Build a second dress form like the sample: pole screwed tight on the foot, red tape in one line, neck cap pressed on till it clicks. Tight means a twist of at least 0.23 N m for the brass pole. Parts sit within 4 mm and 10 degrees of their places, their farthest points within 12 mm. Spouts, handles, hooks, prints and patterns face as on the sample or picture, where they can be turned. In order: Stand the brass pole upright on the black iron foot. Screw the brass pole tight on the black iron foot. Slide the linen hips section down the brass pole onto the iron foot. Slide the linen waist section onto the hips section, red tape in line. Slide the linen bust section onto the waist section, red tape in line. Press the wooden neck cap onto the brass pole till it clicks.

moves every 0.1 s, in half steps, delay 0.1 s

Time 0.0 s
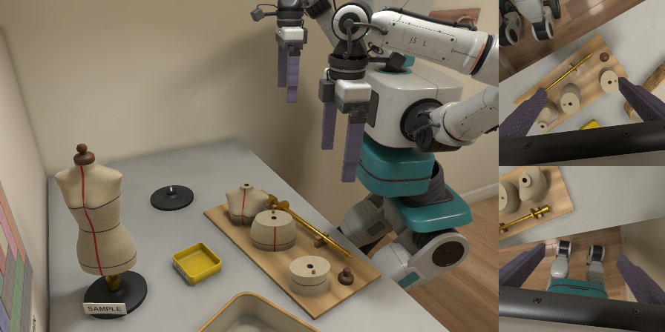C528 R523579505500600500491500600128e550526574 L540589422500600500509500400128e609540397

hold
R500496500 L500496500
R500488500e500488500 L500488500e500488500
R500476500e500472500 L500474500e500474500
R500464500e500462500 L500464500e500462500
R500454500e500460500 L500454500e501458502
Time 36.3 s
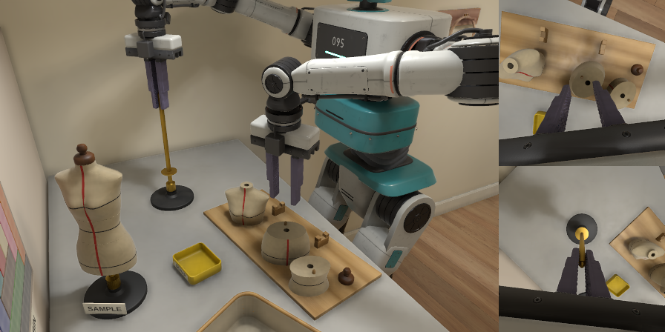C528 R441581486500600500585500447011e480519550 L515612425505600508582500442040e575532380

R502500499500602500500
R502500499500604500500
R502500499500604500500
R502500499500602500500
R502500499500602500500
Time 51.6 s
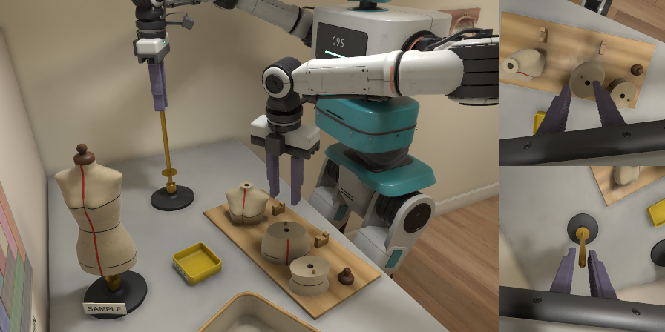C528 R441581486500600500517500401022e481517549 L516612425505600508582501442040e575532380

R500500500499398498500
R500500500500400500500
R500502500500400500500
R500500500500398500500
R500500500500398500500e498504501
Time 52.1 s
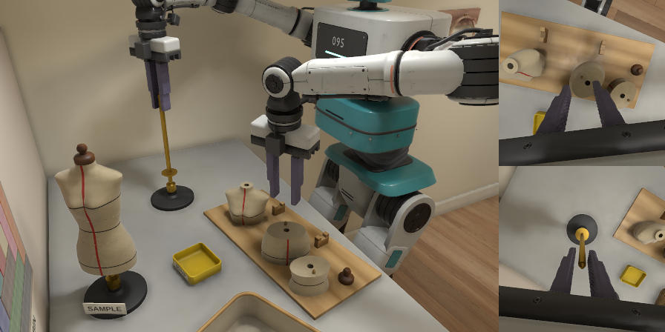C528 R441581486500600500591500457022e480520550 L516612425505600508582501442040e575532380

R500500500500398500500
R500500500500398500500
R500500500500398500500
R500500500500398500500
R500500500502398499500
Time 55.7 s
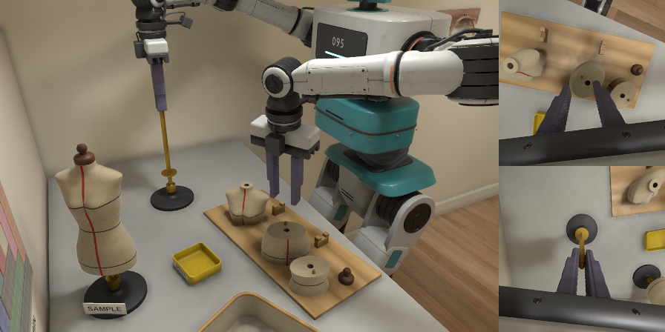C528 R441582485500600499514500401011e481517550 L516612425505600508582501442040e575532380

R501498502500602500500
R501498502502604499500
R501498502502604499500
R501498502502602499500
R501498502502602499500
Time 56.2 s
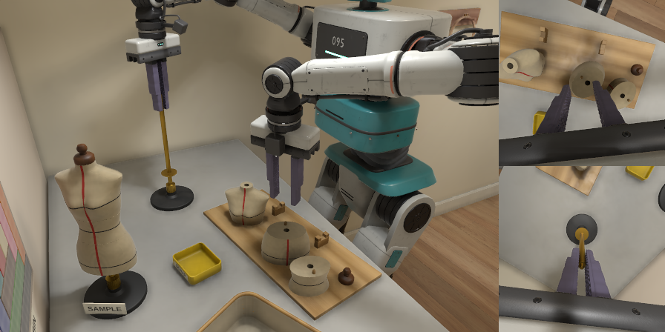C528 R441582485500600499426499433011e482514549 L516612425505600508582500442040e575532380

R501498502502604499500
R501498502502604499500e513482489
R501498502502604499500
R503498501503596501511
R503498501503558501500
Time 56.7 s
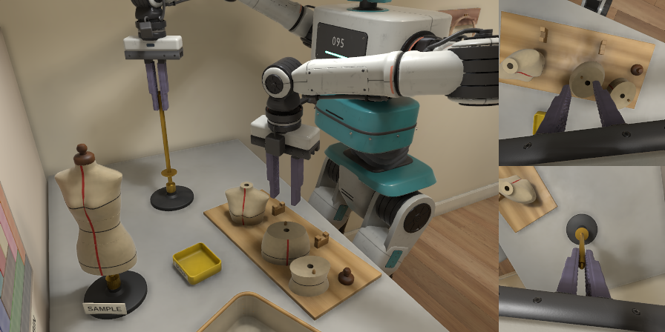C528 R441582485500600499403500522011e485510547 L516612425505600508582500442040e575532380

R501498502502520499500
hold
R502496499500500500500
hold
R499500503500492500500
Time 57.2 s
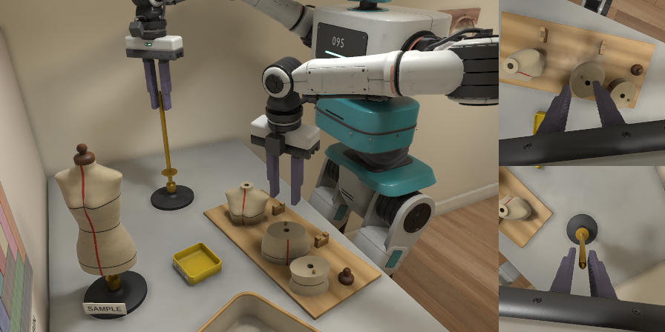C528 R441581486500600500405500531022e485510547 L516612425505600508582501442040e575532380

R498502501500456500500
R500502500500418500500
R500502500500402500500
R502500499500400500500
R500500500500398500500
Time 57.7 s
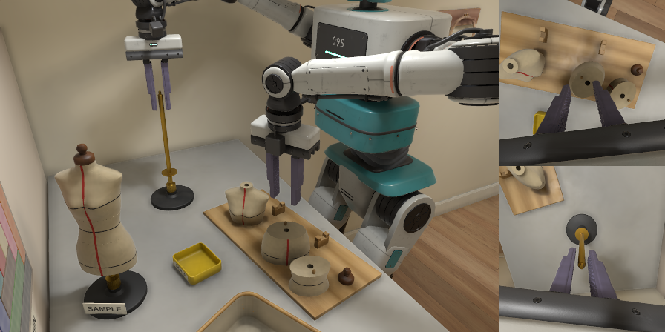C528 R441581486500600500407500463022e483513548 L516612425505600508582500442040e575532380

R500500500500398500500
R500500500500398500500
R500500500500398500500
R500500500500398500500
R500500500500398500500e498504501
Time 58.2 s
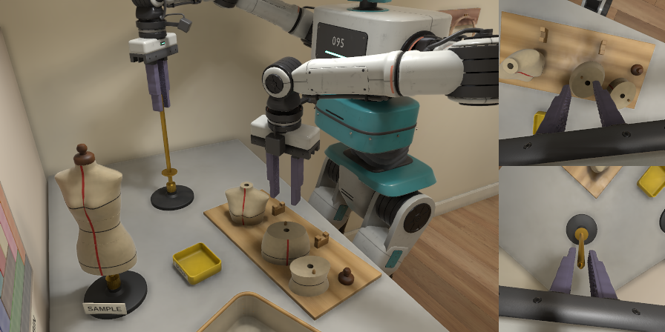C528 R441581486500600500478500402022e481516549 L516612425505600508582500442040e575532380

R500500500500398500500
R500500500500398500500
R500502500500398500500
R500500500500398500500
R500500500500398500500
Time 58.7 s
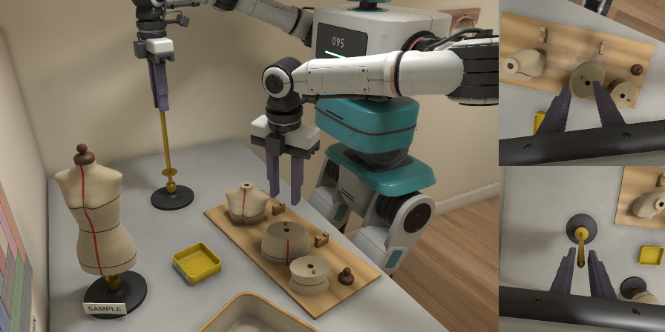C528 R441581486500600500568500427022e480519550 L516612425505600508582500442040e575532380

R500500500500398500500
R500500500500398500500
R500500500500400500500
R500500500500400500500
R500500500502398499500e499504498
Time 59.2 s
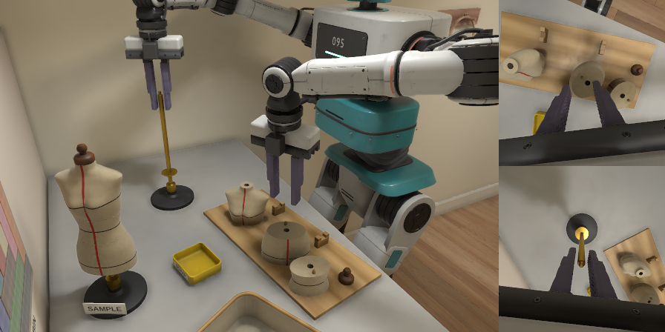C528 R441582486500600500600500504022e479521551 L516612425505600508582501442040e575532380

R500500500502398499500
R500500500500398500500
R500500500499398498500
R500500500500404500478
R499500498500434500500
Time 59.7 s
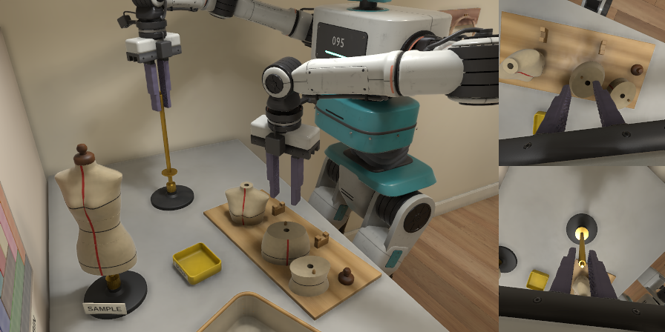C528 R441581486500600500546500589022e478524551 L516612425505600508582500442040e575532380

R500500500500470500500
R500500500500490500500
hold
hold
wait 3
R500500500500544500500
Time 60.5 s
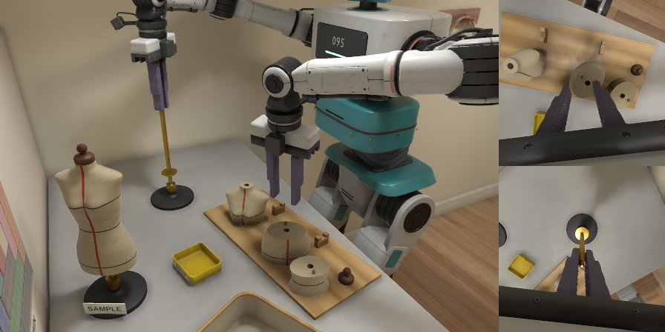C528 R441581486500600500533500594011e478524551 L516612425505600508582500442040e575532380

R500500500500588500500e503488497
R499500498500602500500
R499500498500602500500
R500500500500602500500
R500500500500602500500
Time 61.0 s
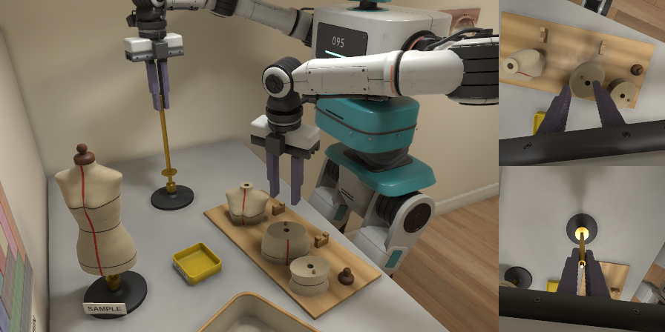C528 R441581486500600500587500550011e479522550 L516612425505600508582500442040e575532380

R502500499500604500500
R502500499500604500500
R502500499500602500500e507484495
R502500499500602500500
R502500499500604500500
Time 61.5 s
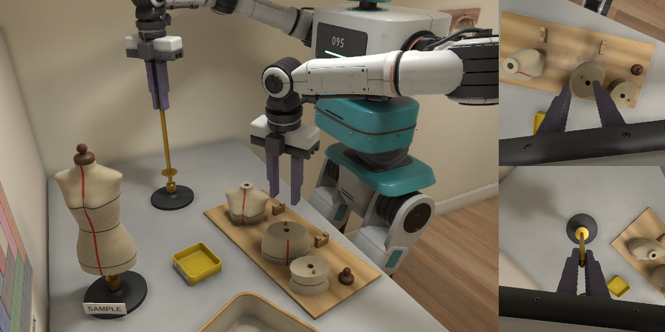C528 R441582486500600500585500448011e480519550 L516612425505600508582500442040e575532380

R502500499500604500500
R502500499500602500500
R502500499500602500500
R502500499500604500500
R502500499500604500500
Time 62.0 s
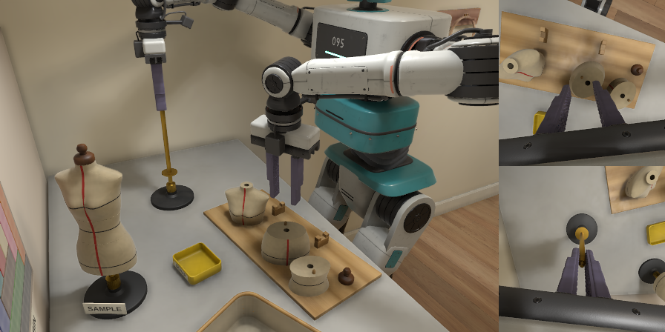C528 R441582486500600500504500400011e481517549 L516612425505600508582500442040e575532380

R502500499500602500500
R501502497500602500500e509484495
R501502497500604500500
R501500497500604500500
R501502497500602500500
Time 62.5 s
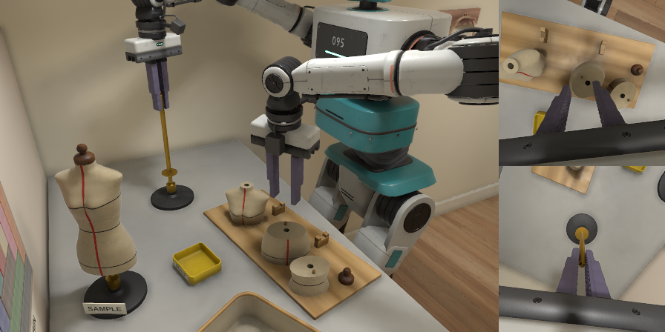C528 R441582486500600500419500441011e483513548 L516612425505600508582500442040e575532380

R501502497500602500500
R501502497500604500500
R501502497500596500500
R501502497500560500500
hold
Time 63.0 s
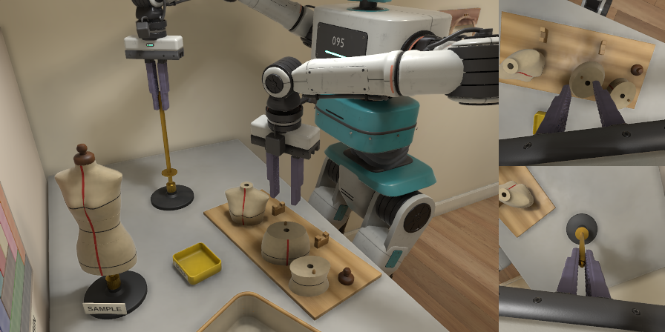C528 R441582486500600500404500528011e485511547 L516612425505600508582500442040e575532380

hold
hold
R497502499500500500525
hold
hold
hold
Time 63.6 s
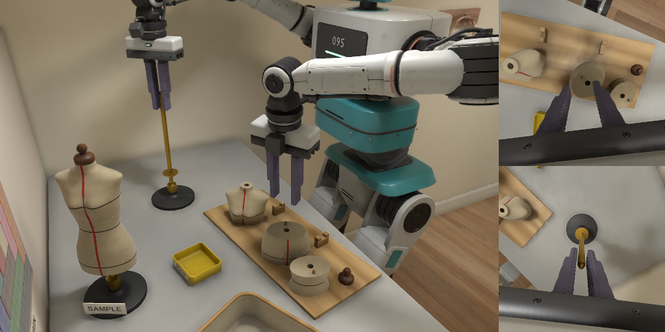C528 R442582485500600500405500532036e485511546 L516612425505600508582500442040e575532380

hold
R499498503
R499500503500476500500 L500502500499498498540
R500500500500432500500 L502504499501494497540
R500500500500404500500 L505508496506488498540
R500500500500396500500 L507514495507482497540
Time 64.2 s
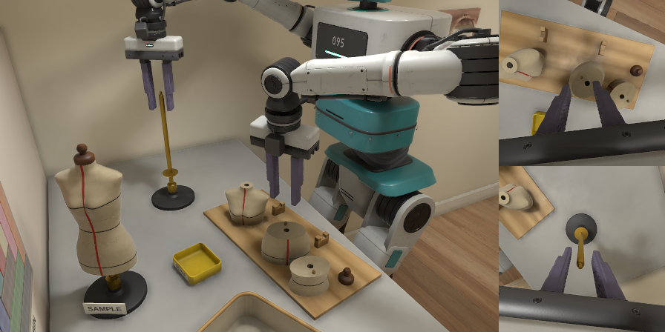C528 R441582486500600500400500499036e484512548 L516612425506599509583500445040e575533380

R500500500500396500500 L509518495511476496540
R500500500500396500500e497506503 L508518493513470495540
R500500500500394500500 L508518493513468495534e526514490
R502500499500394500500 L510516494515468494500e527510492
R500500500500394500500 L509514495516470496500
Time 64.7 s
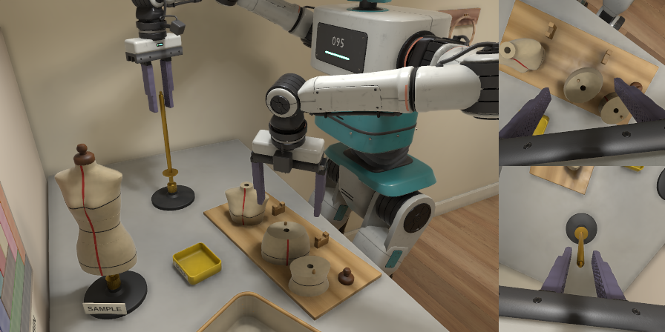C528 R441582486500600500447500415036e482515549 L518617423506597522595501468115e581537377

R500502500500394500500 L508512493516470498500
R500500500500396500500 L509512495516468498500
R500500500500396500500 L507510495516468498500
R498500501500394500500 L507508495517470500500
R500500500502394499500 L504506494517470500500
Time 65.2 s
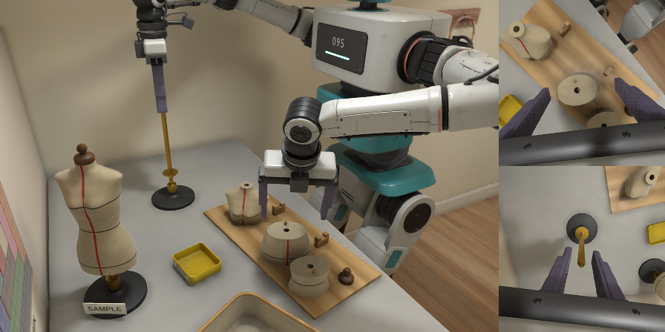C528 R441582486500600500542500409036e480519550 L520620422499592538600501498115e592542375

R500500500502396499500 L502506495518470502500
R499500498499396498500 L502506495518470502500
R500500500499394498500e499504503 L501504497516470502500
R501500502500394500500 L499502498517468504500
R500500500500396500500 L499504498517468504500
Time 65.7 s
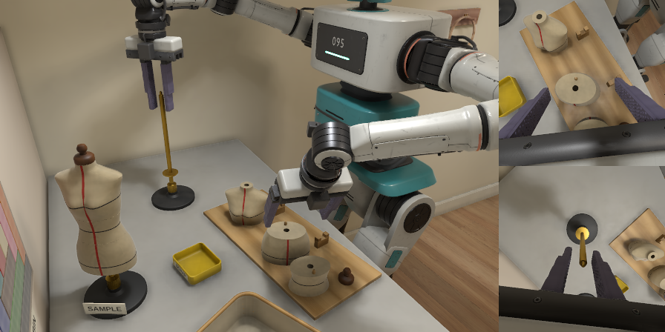C528 R441582486500600500599500486036e479521550 L521622421485585550596501527115e604546374

R502502499500396500500 L497504499515470505500
R500494500500416500500 L496504500516470507500
R500484500500454500500 L494504500516468507500
R500468500500478500500 L494504500514470508500
R500452500503482501500 L494504500511474506500
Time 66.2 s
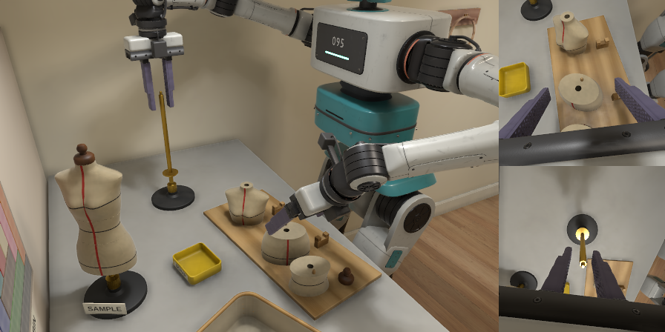C528 R441579486500600500584500554036e479521550 L520623420464576555584500555115e616549376

R504444500505478502530 L496504501508480505500
R511446500507474508500 L496504500506486504500
R515458501511474513500 L498502501503492503500
R522478500515474516500 L500500500
R527498498515474518500
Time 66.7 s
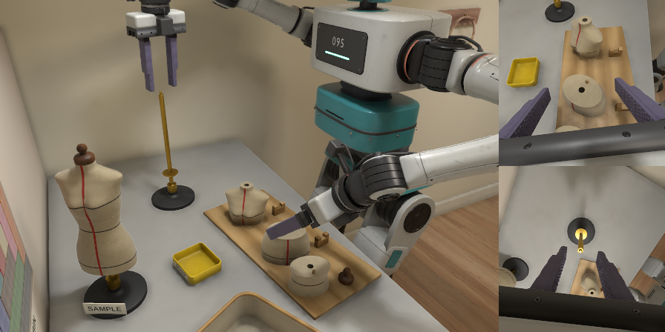C528 R444566486492599506570501571066e483514547 L519623421453571553575500566115e620549377

R531514497516474519500
R533528496514474520500
R530544495512472519500e502492510
R526560496510472520500
R520574496510472520500
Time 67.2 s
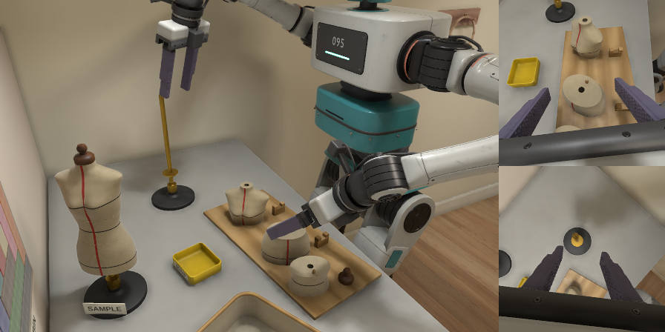C528 R452574485470594514549502587066e483512550 L519623420453571553575500566115e620549377

R514586497509472518500
R508594499508474516500
R503602501506476515500
R496604501505476513500
R492602501504478511500
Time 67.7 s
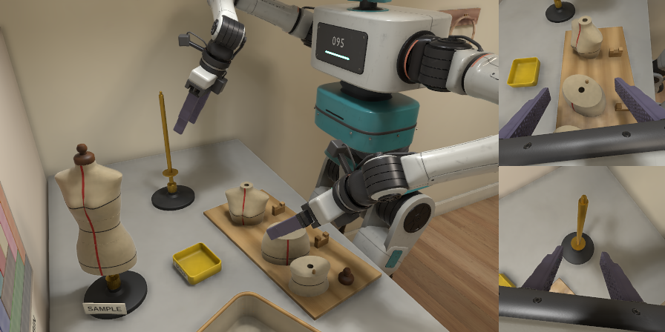C528 R455599484451587511525501597066e480521548 L519624420453571553575500566115e620549377

R488600502502480512500
R480592504502484510500e491540488
R470580505503486507500
R459562505502490506500
R453548505
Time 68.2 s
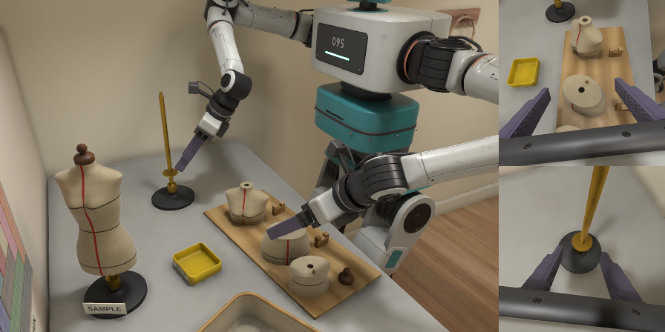C528 R449624485442581506509500600066e477532545 L519624420453571553575500566115e620549377

R455534505
R465524503
R477516502
R487512501
hold
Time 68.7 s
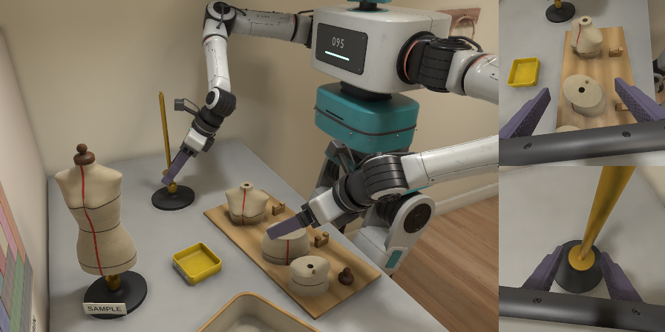C528 R440632486442581505508500600066e476537546 L519623420453571553575500566115e620549377

R500502500
R500500500
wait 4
R500500500
hold
hold
R500502500500500500460
R500502500500500500460
R500500500500500500460
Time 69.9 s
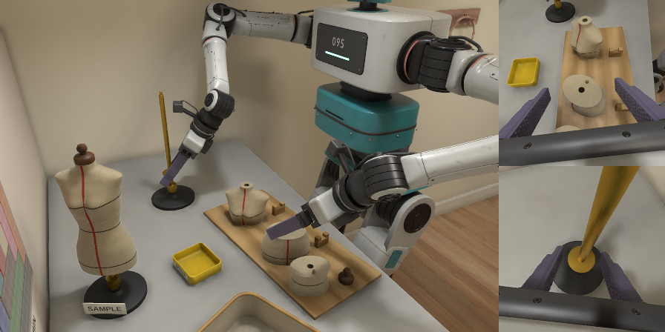C528 R439633486442581505508500600066e476537546 L519623420453571553575500566115e620549377

R500500500500500500460
R500500500500500500460
R500500500500500500490
R501500502500502500490 L498506501
R501502502500506500490 L497514503
R501506502500512500500 L494528507500502500500
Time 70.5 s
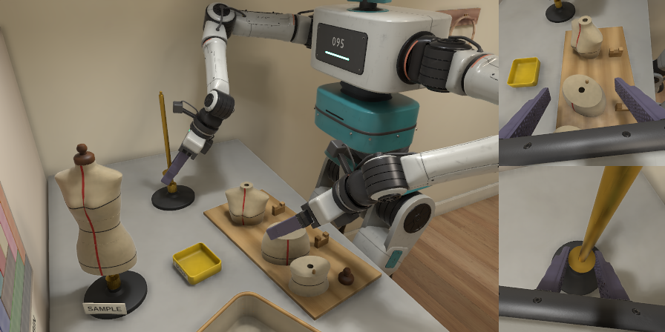C528 R439633486442581505509500600043e476537545 L518624420453571553575500566115e619550377

R501510502500520500500 L491542510
R501516504500528500500 L485554512500502500500e460502490
R501520504498532501500 L484560515
R501522504500534500500 L486554514
R501524504499534498500 L492544512
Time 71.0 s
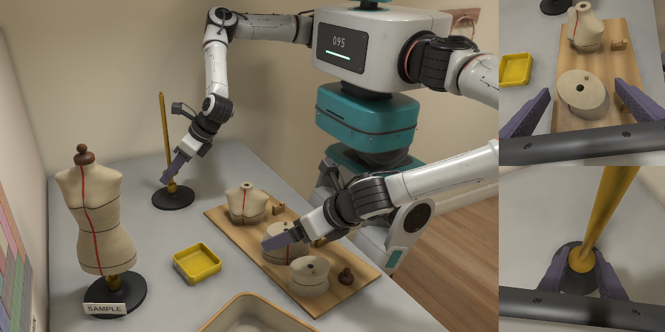C528 R439633487443580519531500595043e478541537 L516637424454570554576500565115e609552375

R501524504497534499500 L491528505
R501526504497534497500 L493516503
R503524503497538497500 L496508501
R503522503497540497500 L497504499
R505522502497536499500 L497502499
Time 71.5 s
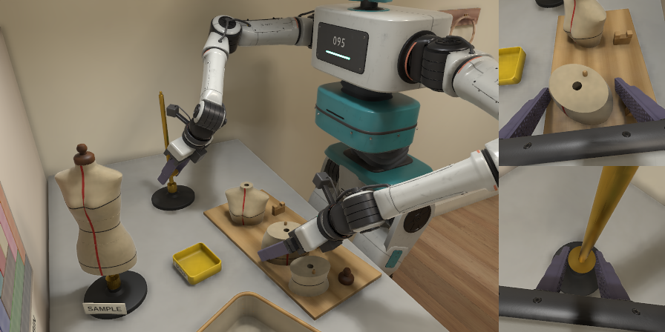C528 R439633488452580535559500581044e481546529 L514643425454570554576500565115e606553375

R505520502497532499500
R505520502497528497500
R504518500497522497500
R504518500497516499500
hold
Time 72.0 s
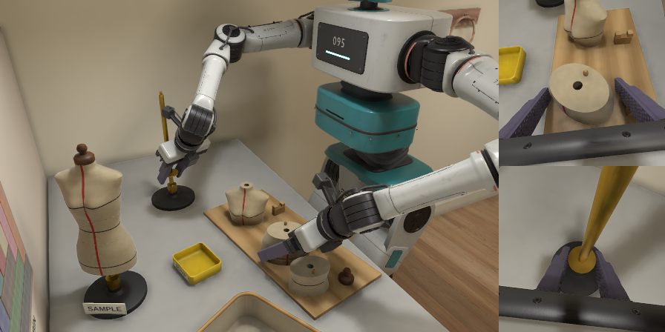C528 R440634488460580544574500567043e484550525 L514643425454571554576500565115e606553375

R503518501
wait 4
L497502499
hold
hold
hold
R497502499500500500500
hold
hold
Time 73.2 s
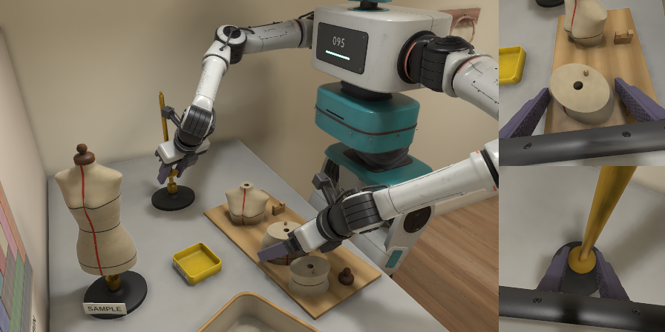C528 R440634488460580544574500567043e484550525 L514643425454571554576500565115e606553375

hold
R500500500
hold
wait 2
R500500500500500500521 L500500500500502500460
L500500500500502500460
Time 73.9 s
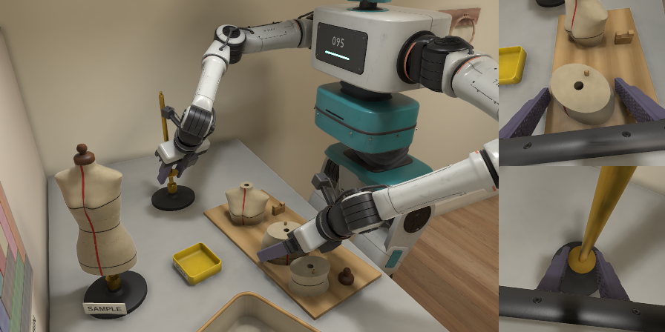C528 R440634488460580544574500567043e483549525 L514643425454571554576500565115e606553375

L500502500500500500460
L500502500500500500460
L500500500500500500460
L500500500500500500490
R501502497 L500500500500500500490
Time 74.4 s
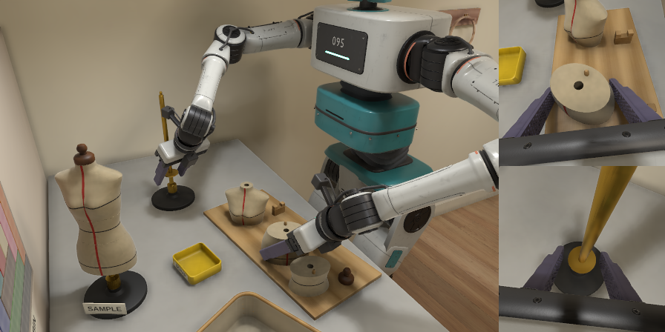C528 R440634488460580544574500567064e484549525 L514643425455571554577500564097e606553375

R509502495499504498500 L500500500500500500490
R516498487499506498500
R527480475 L500492500
R537464468 L499482503
R548456481500502500500 L496468506
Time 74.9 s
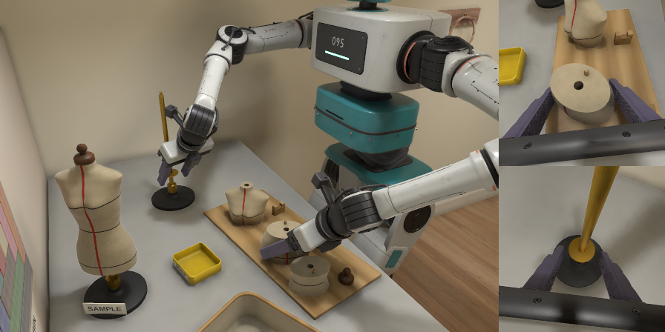C528 R445630483462581545576500565064e486548521 L514641425454571554577500564097e606553375

R558460501 L492452512
R566472532503504503500 L481436522
R570488559506504504500 L473426536
R566502577507504506500 L466420550500502500500
R563512589508504505500 L460418556
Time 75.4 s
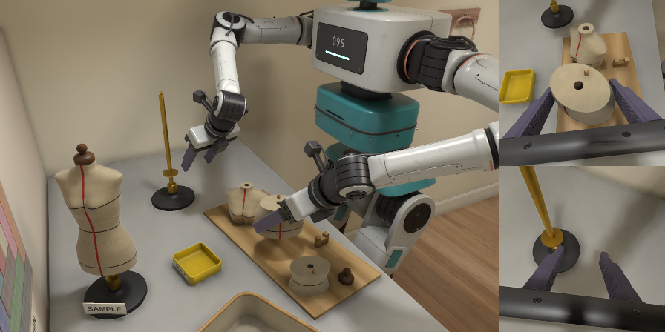C528 R463624493460578548578501563064e482540529 L508624433455571554577500564097e605548374

R556518594510502505500 L457420560502502499500e451466500
R550522596511500506500 L457422562e443458503
R547524600511500506500 L456424564
R544522601508502505500 L456426569
R540522603508500505500 L454430569503498501500
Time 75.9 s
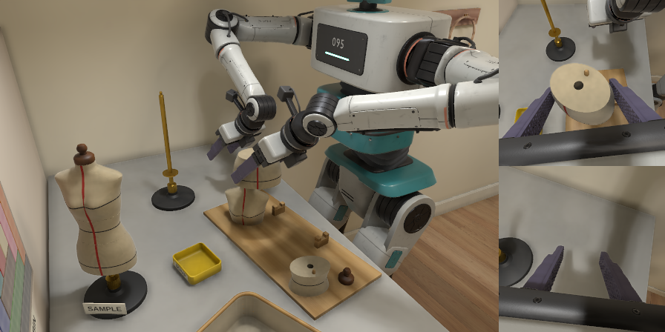C528 R477629520455571554578501563064e478541539 L496602450456571555578499563097e589537376

R537518601508500503500 L454430569
R532514593507500502500 L452432570
R526510582505500502500 L453434572
R519506559 L451438573e430446542
R511502534 L447440574500498500500e431448548
